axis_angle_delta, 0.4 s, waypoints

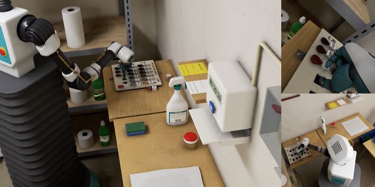R 510 -218 861, 4 2 -100, 73 69 4, 16, tips 15 24 124, 15 67 124, 6 44 74, -10 40 66, -21 39 59. Base. Camera -987 -1447 2092, 65 49 -58, 57 -82 -5

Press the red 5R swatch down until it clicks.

position: 0.0 -1.7 1.1; rotation: -0.44 0.90 0.01 2.3; gripper: 0.9; thumb: 0.0 0.8 0.1; index: 0.0 -0.3 0.2; middle: 0.0 0.0 0.0; ring: 0.0 0.0 0.0; little: 0.0 0.0 0.0
base: 0.0 0.0 0.0
